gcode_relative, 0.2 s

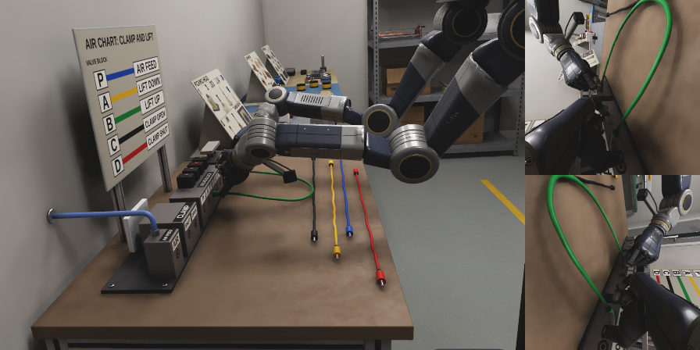R 674 -177 899, 66 4 -75, -2 100 3, 14, tips 17 26 107, 17 65 109, 6 45 64, -10 43 56, -22 42 51. L 677 -13 899, 68 -4 -73, 2 100 -3, 14, tips 17 -26 107, 18 -65 108, 7 -44 64, -10 -43 57, -22 -42 52. Base. Camera 426 1006 1282, 14 -94 -32, -99 -11 -9

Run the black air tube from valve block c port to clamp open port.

T1 G91 G1 X-16.4 Y-3.3 Z23.7 A0.0 B0.0 C-2.5 S29.9
T1 M100 (thumb) -1.2 -3.3 0.2
T1 M100 (index) -0.2 4.7 -0.4
T1 M100 (middle) 0.0 0.5 2.2
T1 M100 (ring) 0.0 -1.3 2.4
T1 M100 (little) 0.9 -1.2 6.2
T2 G91 G1 X-15.1 Y2.2 Z23.5 A0.0 B0.0 C3.4 S29.0
T2 M100 (thumb) -1.0 3.6 1.0
T2 M100 (index) -0.9 -4.8 -1.1
T2 M100 (middle) 0.0 1.4 4.2
T2 M100 (ring) 0.0 1.1 1.7
T2 M100 (little) 1.0 2.1 3.7
